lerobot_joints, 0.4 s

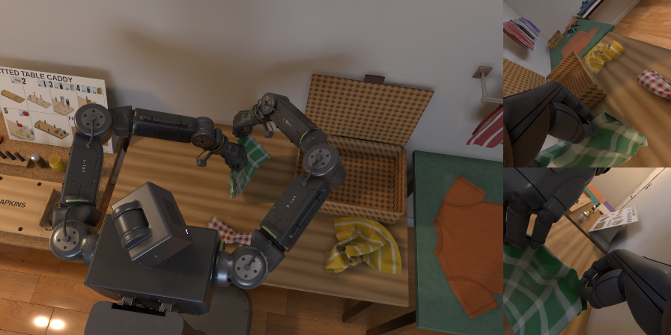R joints 105 35 -122 79 -36 52 109, 560 -121 222, 0 0 -100, 1 100 0, 0, tips 15 38 102, 18 50 104, 4 42 105, -10 43 102, -23 44 92. L joints 100 13 -108 97 107 -37 -14, 433 -120 222, 0 0 -100, 0 100 0, 0, tips 12 -30 105, 17 -43 106, 3 -42 105, -11 -39 102, -23 -39 92. Torso joints 755. Base. Camera -160 -248 1420, 45 6 -89, 14 -99 1
{"right_j1.pos": 105.1, "right_j2.pos": 34.8, "right_j3.pos": -121.7, "right_j4.pos": 79.1, "right_j5.pos": -35.7, "right_j6.pos": 51.5, "right_j7.pos": 109.5, "right_grip.pos": 0, "right_thumb_x.pos": 15.4, "right_thumb_y.pos": 38.3, "right_thumb_z.pos": 102.4, "right_index_x.pos": 18.2, "right_index_y.pos": 50.3, "right_index_z.pos": 104.1, "right_middle_x.pos": 4.2, "right_middle_y.pos": 41.7, "right_middle_z.pos": 105.1, "right_ring_x.pos": -10.2, "right_ring_y.pos": 42.7, "right_ring_z.pos": 102.4, "right_little_x.pos": -23.1, "right_little_y.pos": 43.9, "right_little_z.pos": 91.8, "left_j1.pos": 100.5, "left_j2.pos": 12.5, "left_j3.pos": -108.4, "left_j4.pos": 96.9, "left_j5.pos": 107.4, "left_j6.pos": -36.8, "left_j7.pos": -14.1, "left_grip.pos": 0, "left_thumb_x.pos": 12.2, "left_thumb_y.pos": -30.1, "left_thumb_z.pos": 104.8, "left_index_x.pos": 16.8, "left_index_y.pos": -43.3, "left_index_z.pos": 105.7, "left_middle_x.pos": 2.6, "left_middle_y.pos": -42.4, "left_middle_z.pos": 105.1, "left_ring_x.pos": -10.8, "left_ring_y.pos": -38.9, "left_ring_z.pos": 101.9, "left_little_x.pos": -23.4, "left_little_y.pos": -39.3, "left_little_z.pos": 92.0, "t1.pos": 755.0, "forward.pos": 0.0, "left.pos": 0.0, "turn_left.pos": 0.0}

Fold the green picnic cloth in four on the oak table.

{"right_j1.pos": 105.6, "right_j2.pos": 36.9, "right_j3.pos": -121.7, "right_j4.pos": 79.1, "right_j5.pos": -35.8, "right_j6.pos": 53.4, "right_j7.pos": 108.2, "right_grip.pos": 0, "right_thumb_x.pos": 16.0, "right_thumb_y.pos": 57.4, "right_thumb_z.pos": 92.0, "right_index_x.pos": 17.1, "right_index_y.pos": 40.7, "right_index_z.pos": 100.5, "right_middle_x.pos": 4.3, "right_middle_y.pos": 34.7, "right_middle_z.pos": 101.6, "right_ring_x.pos": -10.2, "right_ring_y.pos": 42.6, "right_ring_z.pos": 102.4, "right_little_x.pos": -23.1, "right_little_y.pos": 43.9, "right_little_z.pos": 91.8, "left_j1.pos": 100.4, "left_j2.pos": 9.6, "left_j3.pos": -107.7, "left_j4.pos": 94.7, "left_j5.pos": 107.3, "left_j6.pos": -37.1, "left_j7.pos": -12.9, "left_grip.pos": 0, "left_thumb_x.pos": 16.4, "left_thumb_y.pos": -58.6, "left_thumb_z.pos": 91.2, "left_index_x.pos": 16.4, "left_index_y.pos": -28.1, "left_index_z.pos": 98.5, "left_middle_x.pos": 3.8, "left_middle_y.pos": -34.5, "left_middle_z.pos": 101.1, "left_ring_x.pos": -10.7, "left_ring_y.pos": -39.4, "left_ring_z.pos": 101.7, "left_little_x.pos": -23.4, "left_little_y.pos": -39.9, "left_little_z.pos": 91.9, "t1.pos": 755.0, "forward.pos": 0.0, "left.pos": 0.0, "turn_left.pos": 0.0}
